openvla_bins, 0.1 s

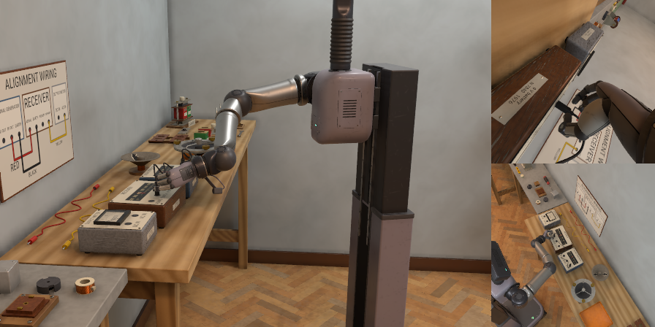R -246 65 1518, -85 25 47, -42 23 -88, 13, tips 14 21 90, 14 57 91, 6 37 59, -8 34 54. Base. Camera 1418, 0 -96 -26

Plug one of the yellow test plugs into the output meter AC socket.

131 119 124 117 137 112 42 128 128 128 128 128 128 128 128 129 128 128 128 128 128 128
